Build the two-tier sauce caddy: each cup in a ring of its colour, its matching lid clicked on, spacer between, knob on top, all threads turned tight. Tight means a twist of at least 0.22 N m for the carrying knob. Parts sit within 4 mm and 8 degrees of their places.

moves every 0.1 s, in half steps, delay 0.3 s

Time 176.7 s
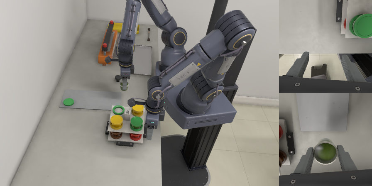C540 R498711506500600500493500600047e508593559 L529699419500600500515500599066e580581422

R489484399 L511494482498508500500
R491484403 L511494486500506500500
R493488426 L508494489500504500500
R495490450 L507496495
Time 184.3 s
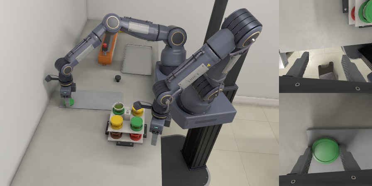C540 R426738498500600500493500600054e479642543 L533697412500600500525500597066e585580423

R537452486e510458514
R563448475
R581452468
R588456463
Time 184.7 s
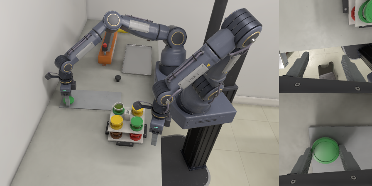C540 R427733497500600500493500600054e480639544 L533697412500600500525500597066e585580423

R590460463
R588460463
R587460465
R590460463
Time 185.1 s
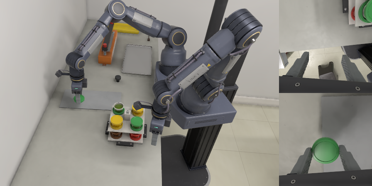C540 R444723490500600500493500600054e484626545 L534697412500600500525500597066e585580423

R590458463
R587460465e527464486
R587460465
R587460465
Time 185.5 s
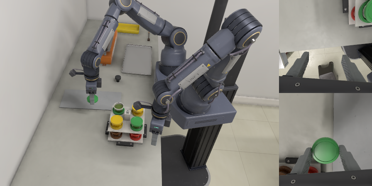C540 R463715482500600500493500600054e490614542 L533697412500600500525500597066e585580423

R588460463
R581464468
R568470473
R546478484
